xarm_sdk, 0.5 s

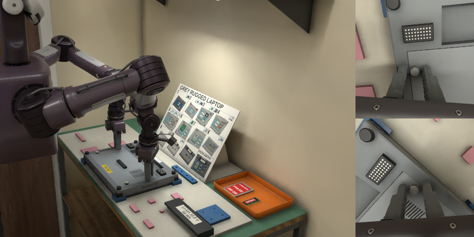R 445 -68 842, 0 0 -100, -63 -78 0, 23. L 424 213 844, 0 0 -100, -10 -99 0, 23. Base. Camera -70 -1274 1564, 43 83 -36, 89 -46 1
right.set_servo_cartesian([444.7, -68.0, 842.0, 179.9, 0.0, -38.8])
right.set_gripper_position(180)
left.set_servo_cartesian([424.4, 213.2, 843.8, -179.9, 0.1, -5.9])
left.set_gripper_position(176)
base.move(0.0, 0.0, 0.0)

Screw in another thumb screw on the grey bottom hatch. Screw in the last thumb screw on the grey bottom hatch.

right.set_servo_cartesian([445.0, -67.8, 842.8, 180.1, 0.2, -6.2])
right.set_gripper_position(64)
left.set_servo_cartesian([424.3, 213.3, 843.9, -180.1, -0.3, 27.0])
left.set_gripper_position(68)
base.move(0.0, -0.1, 0.0)
